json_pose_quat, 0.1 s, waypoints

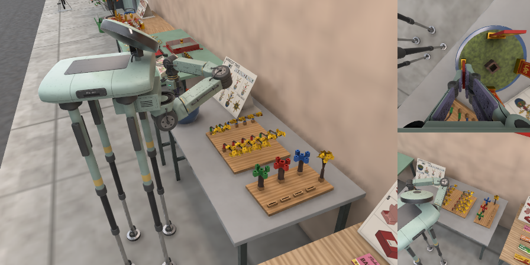R 270 397 178, -1 0 -100, 49 87 0, 4. Base. Camera 372 -1325 1070, 1 83 -56, 99 -7 -8
{"arm": {"position": [0.270, 0.397, 0.178], "rotation": [0.004, -0.253, -0.968, -0.001], "gripper": 0.004}, "base": [0.000, 0.000, 0.000]}

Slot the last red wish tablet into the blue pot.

{"arm": {"position": [0.270, 0.397, 0.164], "rotation": [0.000, -0.258, -0.966, -0.001], "gripper": 0.000}}
